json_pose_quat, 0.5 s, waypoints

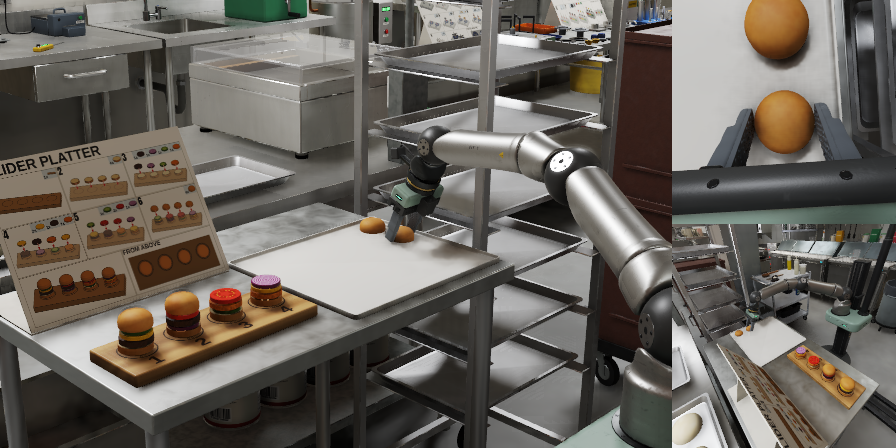R 799 -251 22, 41 0 -91, 0 -100 0, 53. Camera -555 1243 725, 68 -66 -32, -69 -72 0
{"arm": {"position": [0.799, -0.251, 0.022], "rotation": [0.002, 0.978, -0.002, 0.210], "gripper": 0.053}}

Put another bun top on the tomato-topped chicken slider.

{"arm": {"position": [0.798, -0.251, 0.049], "rotation": [0.001, 0.978, -0.002, 0.210], "gripper": 0.052}}
